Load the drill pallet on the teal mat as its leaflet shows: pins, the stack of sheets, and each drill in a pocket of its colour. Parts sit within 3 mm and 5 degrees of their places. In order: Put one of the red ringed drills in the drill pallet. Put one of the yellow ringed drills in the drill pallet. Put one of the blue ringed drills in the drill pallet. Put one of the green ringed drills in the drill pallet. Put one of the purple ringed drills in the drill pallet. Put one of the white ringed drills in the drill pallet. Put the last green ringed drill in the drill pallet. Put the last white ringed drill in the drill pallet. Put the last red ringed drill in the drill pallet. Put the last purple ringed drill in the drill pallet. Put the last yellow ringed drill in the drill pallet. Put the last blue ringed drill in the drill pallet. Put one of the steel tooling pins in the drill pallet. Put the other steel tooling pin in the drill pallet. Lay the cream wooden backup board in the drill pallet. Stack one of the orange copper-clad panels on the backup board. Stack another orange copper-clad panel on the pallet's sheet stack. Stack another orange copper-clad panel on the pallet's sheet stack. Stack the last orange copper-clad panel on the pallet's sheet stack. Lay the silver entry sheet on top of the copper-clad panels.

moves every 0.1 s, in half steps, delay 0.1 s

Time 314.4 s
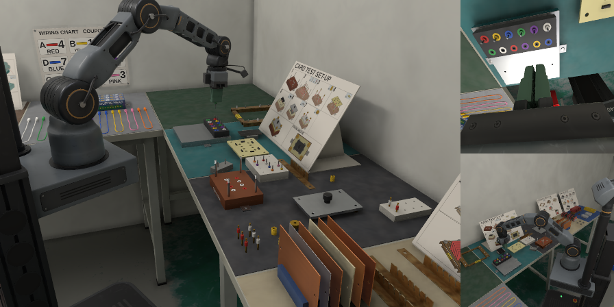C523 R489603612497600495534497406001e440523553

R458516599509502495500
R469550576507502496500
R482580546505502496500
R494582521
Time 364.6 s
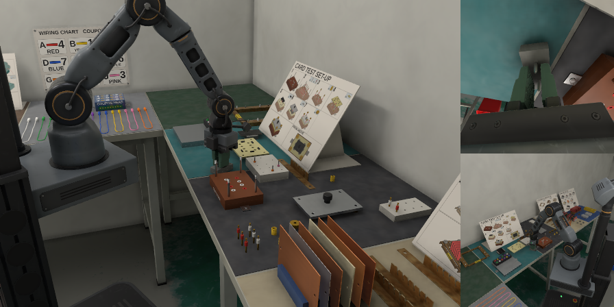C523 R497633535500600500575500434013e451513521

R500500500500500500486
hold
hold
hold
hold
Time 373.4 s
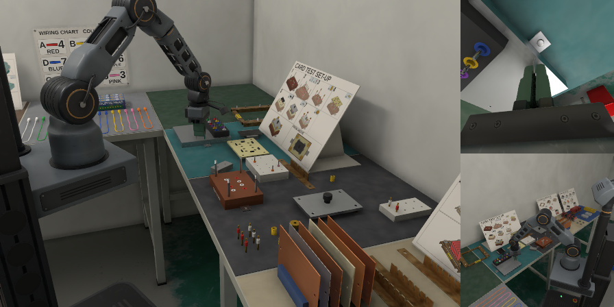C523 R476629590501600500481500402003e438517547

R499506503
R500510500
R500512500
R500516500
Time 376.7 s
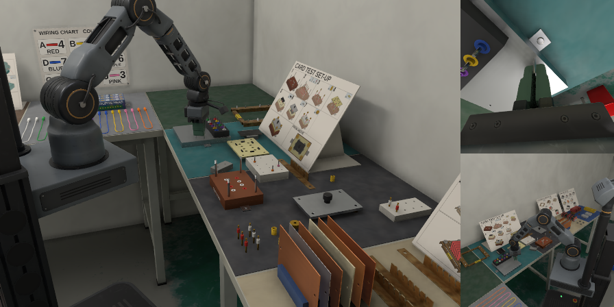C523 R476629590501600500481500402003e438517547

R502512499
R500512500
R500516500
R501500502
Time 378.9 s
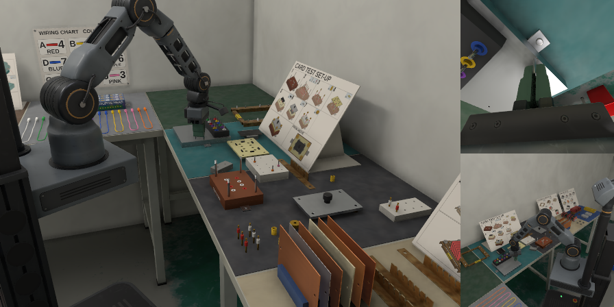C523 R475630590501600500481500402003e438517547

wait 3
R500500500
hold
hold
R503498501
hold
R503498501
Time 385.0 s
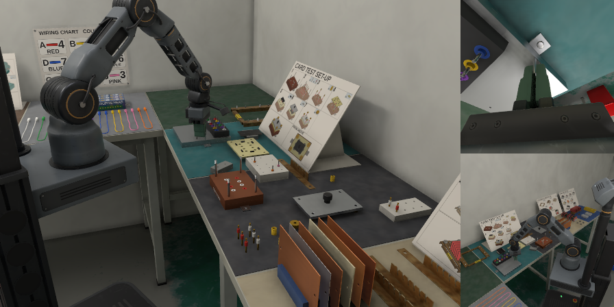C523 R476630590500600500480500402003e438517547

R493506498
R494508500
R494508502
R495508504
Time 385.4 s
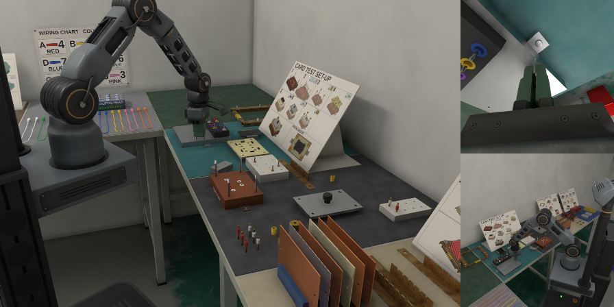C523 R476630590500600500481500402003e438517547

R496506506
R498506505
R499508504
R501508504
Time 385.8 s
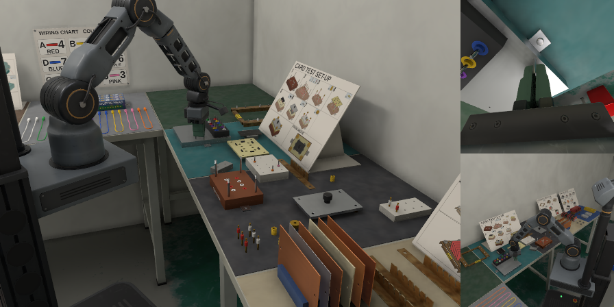C523 R475630590501600500480500402003e438517547

R503506501
hold
R504506499500502500500
R504506499500504500500
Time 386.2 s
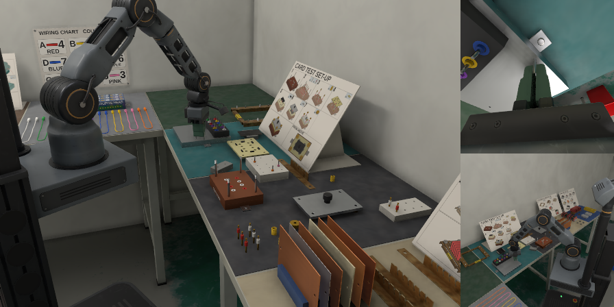C523 R476630591501600500480500402003e438517548

R504506499500500500500
R503506497501494502500
R501508497501492502500
R501506497500498500500
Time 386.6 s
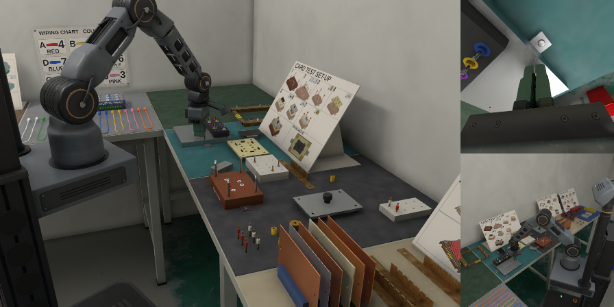C523 R476630590500600500482500402003e438517547

R499506498500504500500
R499506498498508501500
hold
R497508499500498500500
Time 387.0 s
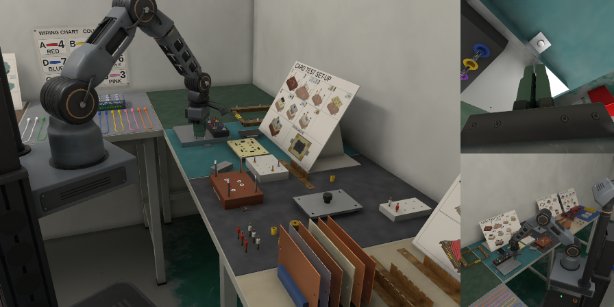C523 R476630590501600500479500402003e438517547

R497508499501492502500
R497506499
R498506501499502503500
R496508501500508500500
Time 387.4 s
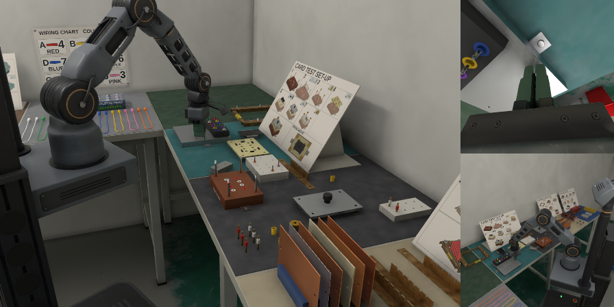C523 R476630590501600500481500402003e438517547

hold
R499506503501498502500
R498506501499492503500
R500508500
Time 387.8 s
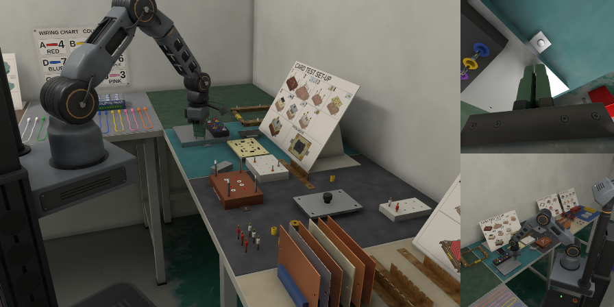C523 R476630590501600500480500402003e438517547

R500508500501500502500
R502506499501506502500
R502506499501506502500
R501506497501500502500
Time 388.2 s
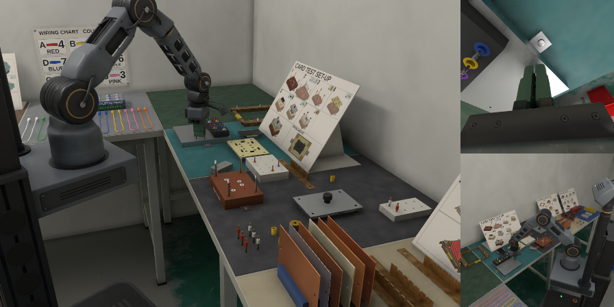C523 R476630590501600500480500402003e438517547

R501508497500494500500
R501508496498494501500
R499506496498498501500
R499506496499506503500
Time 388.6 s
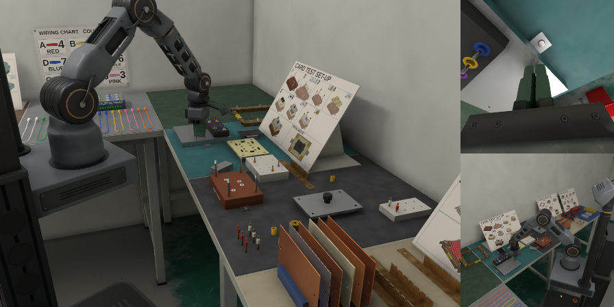C523 R476630590501600500482500402003e438517547

R499506496501508502500
R497508497500504500500
R495508498498496501500
R496506499499492503500
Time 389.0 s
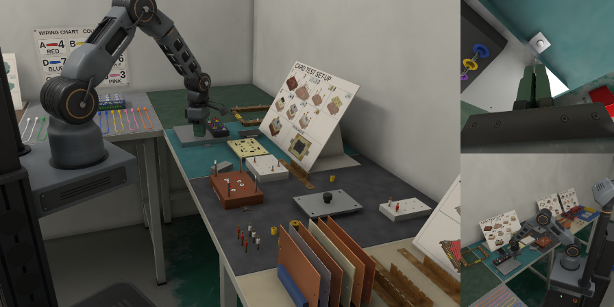C523 R476630590502600500480500402003e438517547

R496508501499496503500
R497508503501504502500
R499506504501506502500
hold
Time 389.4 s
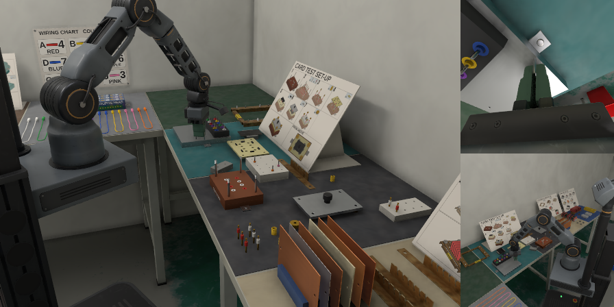C523 R476630590501600500480500402003e438517547

R501508504501498502500
R503508503500494500500
R503506501500494500500
R504506499501500502500
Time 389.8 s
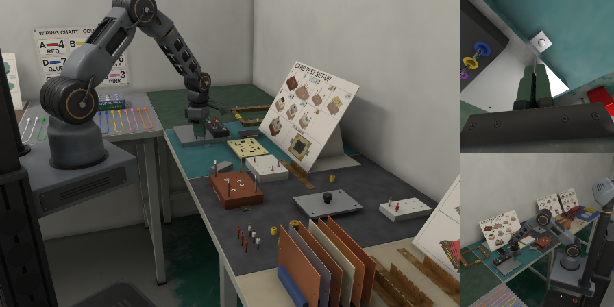C523 R476630591501600500481500402003e438517548

R504506499501506502500
hold
R502506495500500500500
R502506493500494500500
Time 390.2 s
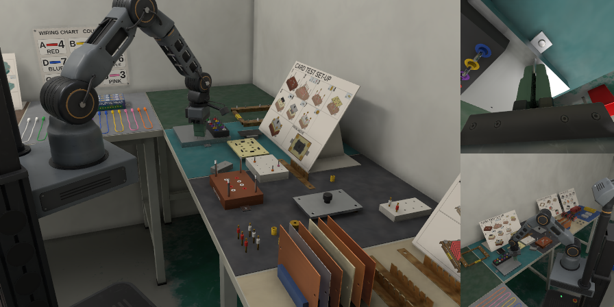C523 R476630591500600500480500402003e438517547

hold
R498508494498500501500
R496506495498506501500
R494508496498506501500
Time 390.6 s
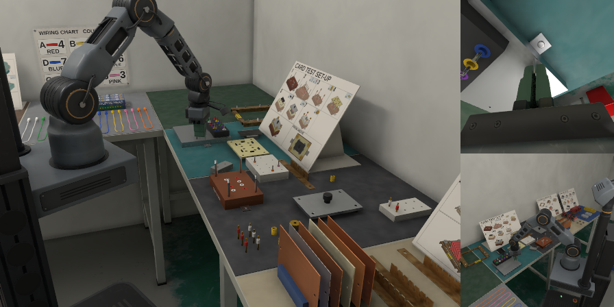C523 R476630590500600500481500402003e438517547

R495508498498500501500
R493506498498494501500
R494508500500494500500
R494508502500498500500
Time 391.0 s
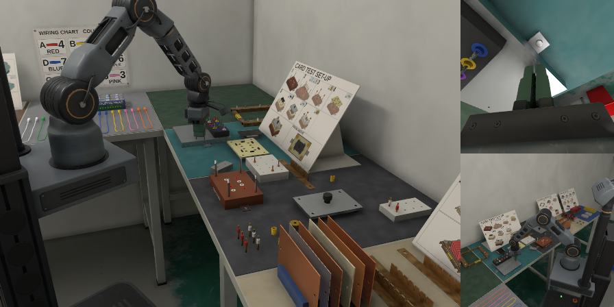C523 R476630590501600500481500402003e438517547

R495506504500504500500
R497506503498506501500
R498508505
R498506505501496502500
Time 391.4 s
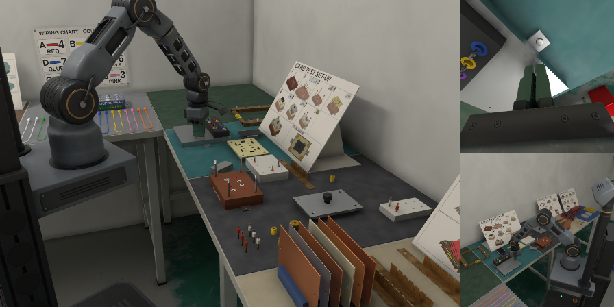C523 R475630590501600499479499402003e437517548

R499506503501492502500
R501508502
R503506503501502502500
R503506503501508502500
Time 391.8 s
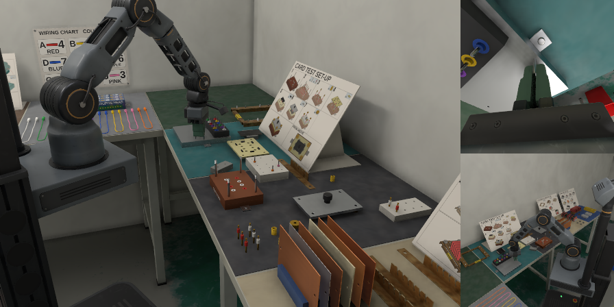C523 R475630591501600499482499402003e438517548

R503508503
R505506502502498499500
R506506500502492499500
R505506496500494500500
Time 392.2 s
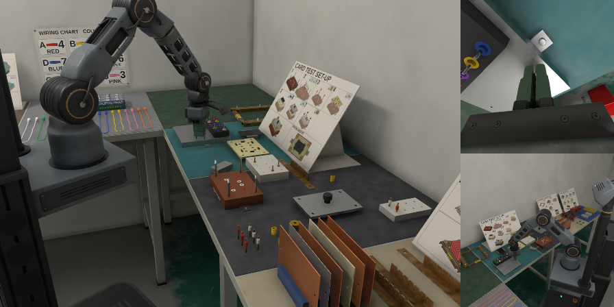C523 R476630591500600500481500402003e438517548

R502506495500500500500
R501506496498506501500
R500506494498506501500
R497506492
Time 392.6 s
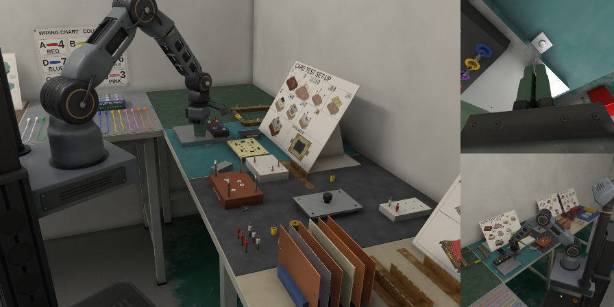C523 R476630591500600500480500402003e438517547

R496506495500496500500
R497508497500492500500
R497508499498498501500
R496506499498504501500
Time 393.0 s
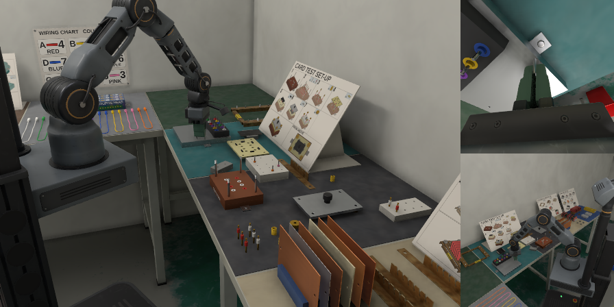C523 R476630590501600501482501402003e438517547

R496506501498506501500
R497508499
R497508499501496502500
R498506501501492502500
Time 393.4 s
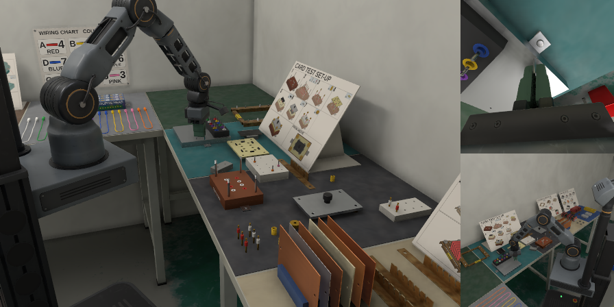C523 R476630590501600500480500402003e438517547

hold
R498508501499504503500
R499508503501508502500
R499506503
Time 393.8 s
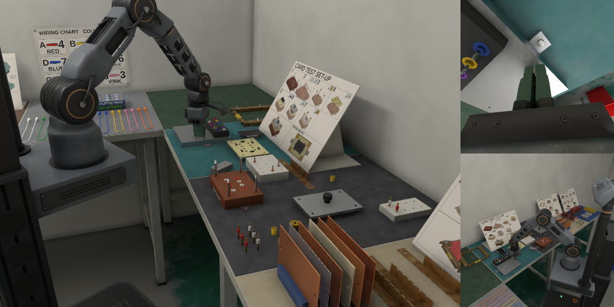C523 R476630590501600500480500402003e438517547

R498506501501496502500
R500506500501492502500
hold
R503508501500502500500
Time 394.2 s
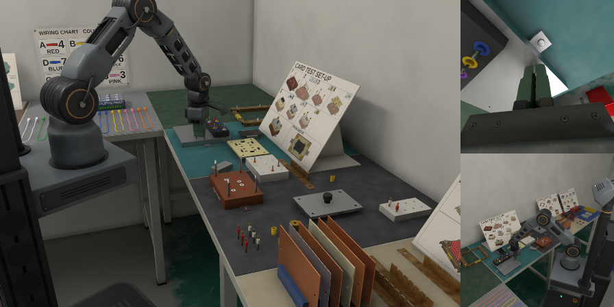C523 R476630590501600500482500402003e438517547

R502506499500506500500
hold
R501506497501500502500
R501508497499494503500
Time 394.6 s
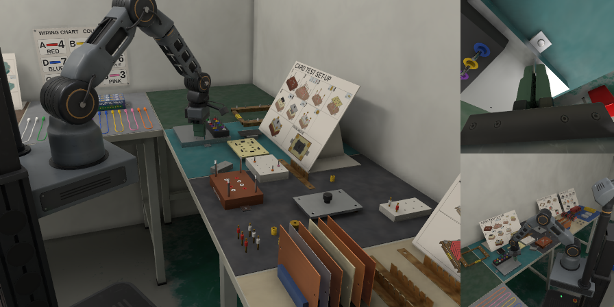C523 R476630590501600500480500402003e438517547

R501508496498494501500
R499506496500500500500
R499506496500506500500
R499506498499506503500
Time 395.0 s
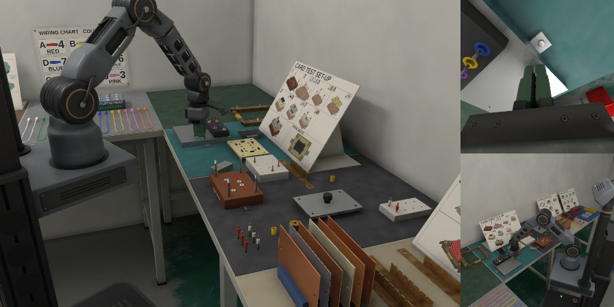C523 R476630590501600500481501402003e438517547

R497508499499502503500
R496508499498496501500
R496506501500494500500
hold
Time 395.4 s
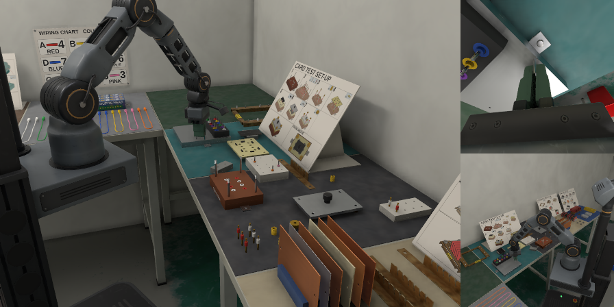C523 R476630590501600500482500402003e438517547

R499506503501504502500
R501508502499508503500
R501508502501504502500
R503506501501496502500
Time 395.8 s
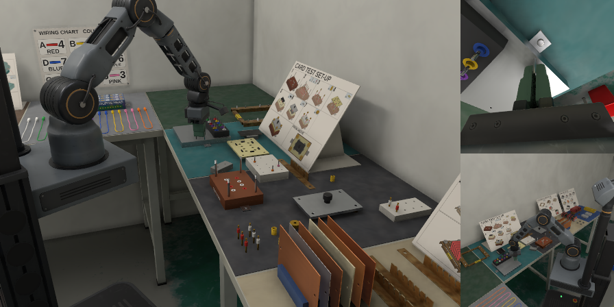C523 R476630590501600500479500402002e438517548

R503506501501492502500
R504506499
R502506499500502500500
R503506497500506500500
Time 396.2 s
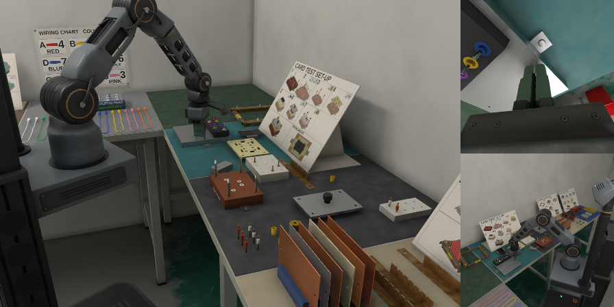C523 R476630590500600500481500402003e438517547

hold
R501506496500500500500
R498506494500494500500
hold
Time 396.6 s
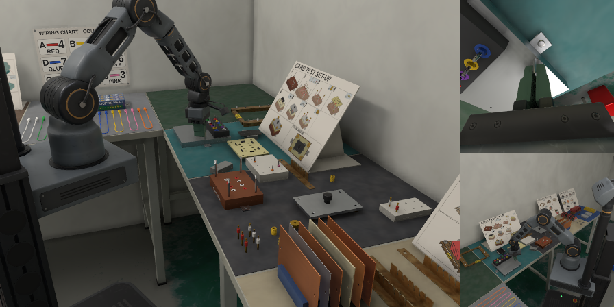C523 R476630590501600501481501402003e438517547

R496508495498500501500
R495508498498504501500
hold
hold
